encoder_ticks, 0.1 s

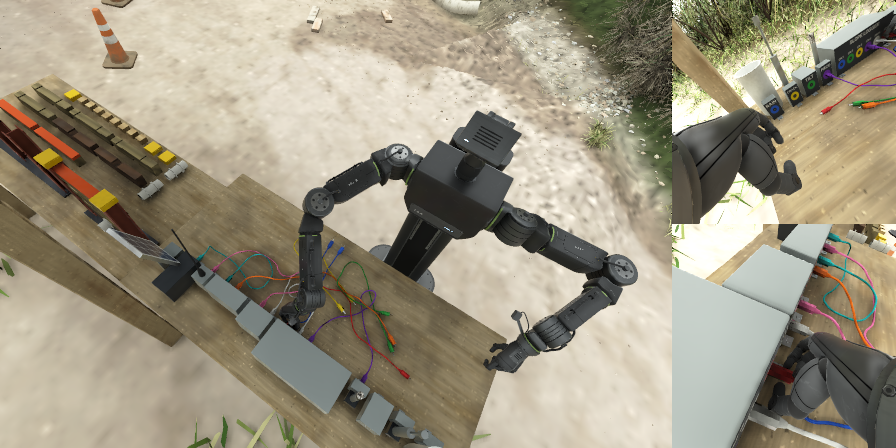R joints 84 29 -113 68 69 -65 154, 644 -223 37, 37 33 -87, -6 -92 -38, 12, tips 14 23 91, 15 57 92, 6 37 60, -9 34 54, -18 32 49. L joints 106 106 -114 129 81 -47 26, 388 350 173, -2 -26 -97, -100 9 0, 15, tips 14 -20 90, 14 -59 91, 5 -36 62, -8 -34 55, -18 -33 50. Torso joints 751. Base. Camera 845 -17 1182, -48 -23 -85, -56 82 9
3001,2374,764,2820,2837,1308,3799,12,14,23,91,15,57,92,6,37,60,-9,34,54,-18,32,49,3255,3249,754,3521,2964,1517,2339,15,14,-20,90,14,-59,91,5,-36,62,-8,-34,55,-18,-33,50,751,0,0,2048

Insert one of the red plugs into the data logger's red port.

3006,2377,766,2826,2838,1303,3799,11,14,23,90,15,56,92,5,37,63,-9,34,55,-18,32,50,3255,3247,753,3520,2964,1517,2340,16,14,-19,90,14,-59,91,5,-36,62,-8,-34,54,-18,-33,50,751,0,0,2048
